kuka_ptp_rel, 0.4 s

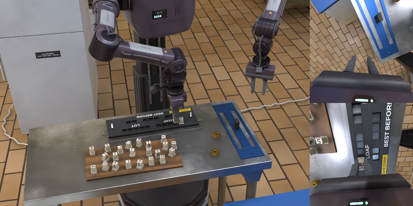R joints 80 22 -112 108 -68 -17 93, 348 -55 50, 0 0 -100, -99 16 0, 15. L joints 101 63 -123 113 -67 -4 -85, 405 296 119, 0 0 -100, -68 -73 0, 34. Torso joints 877. Base. Camera 1735 -615 1118, -79 27 -55, 35 94 -4

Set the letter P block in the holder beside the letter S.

R: PTP_REL {A1 -0.67, A2 -0.12, A3 -0.43, A4 -0.54, A5 0.68, A6 -1.01, A7 0.01}
R: GRIP(0.0)
